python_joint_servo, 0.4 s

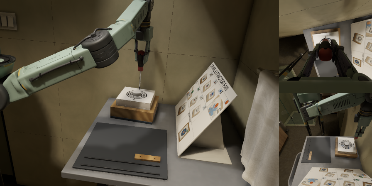R joints 13 113 -76 66 -72 104 2, 765 254 266, 5 12 -99, 84 -54 -2, 31. Torso joints 579. Base. Camera 496 -749 522, 24 89 -39, 97 -23 7
arm.servo_j([0.232, 1.980, -1.330, 1.149, -1.251, 1.813, 0.030])
arm.gripper.move(0.031)
torso.move(0.579)
base.move(0.000, 0.000, 0.000)

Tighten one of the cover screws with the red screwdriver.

arm.servo_j([0.240, 2.010, -1.383, 1.146, -1.199, 1.782, 1.026])
arm.gripper.move(0.020)
